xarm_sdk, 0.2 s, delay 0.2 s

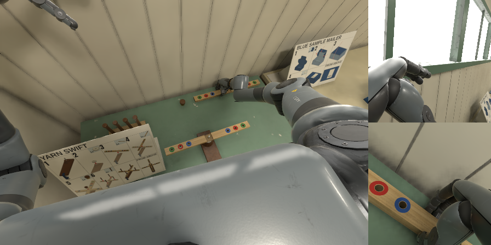R 631 -393 18, -1 1 -100, 100 8 0, 30, tips 17 24 123, 26 70 124, 6 70 125, -15 70 121. L 520 112 637, -6 -82 -57, -83 36 -43, 96, tips 17 13 122, 29 -106 123, 6 -107 125, -18 -107 121. Base. Head -14 64. Camera 110 -15 791, 42 -11 -90, -25 -97 0
right.set_servo_cartesian([631.4, -392.8, 18.4, -179.7, -0.5, 94.3])
right.set_gripper_position(263)
right.move_thumb(16.7, 23.8, 123.3)
right.move_index(25.6, 69.9, 124.4)
right.move_middle(5.6, 70.2, 124.6)
right.move_ring(-14.7, 70.2, 121.0)
left.set_servo_cartesian([520.4, 111.6, 637.4, -142.6, -44.6, -141.8])
left.set_gripper_position(850)
left.move_thumb(16.8, 12.6, 122.0)
left.move_index(29.1, -106.0, 123.5)
left.move_middle(5.6, -106.9, 124.6)
left.move_ring(-18.0, -107.0, 121.0)
base.move(0.0, 0.0, 0.0)
head.move(-14.3, 64.2)

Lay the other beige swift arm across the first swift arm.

right.set_servo_cartesian([631.6, -392.9, 20.2, -179.7, -0.5, 94.2])
right.set_gripper_position(133)
right.move_thumb(19.7, 52.6, 113.3)
right.move_index(24.6, 52.9, 119.5)
right.move_middle(5.6, 59.7, 121.1)
right.move_ring(-14.7, 64.3, 119.5)
left.set_servo_cartesian([520.3, 111.8, 637.5, -142.6, -44.6, -141.8])
base.move(-0.1, 0.0, 0.0)
